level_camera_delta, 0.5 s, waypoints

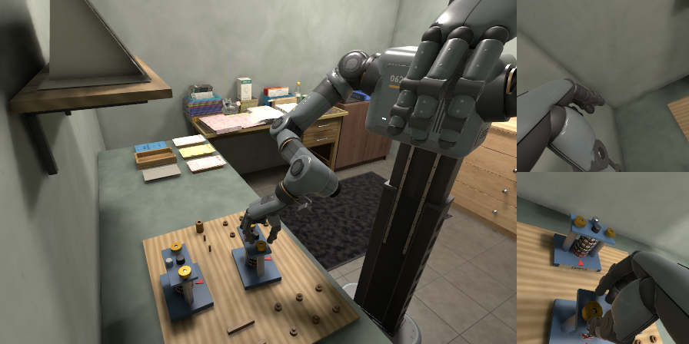R 14 511 568, 0 100 -2, -99 0 12, 30, tips 17 24 123, 26 71 124, 6 70 124, -13 40 66. L 191 88 296, 0 100 0, 76 0 65, 96, tips 17 13 122, 29 -106 123, 6 -107 125, -18 -107 121. Base. Camera 674, 1 48 88, 100 -1 0

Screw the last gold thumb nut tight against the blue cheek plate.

R497506499500444501501t500500500i500499500m500500500r500500500 L500500500 B500500500
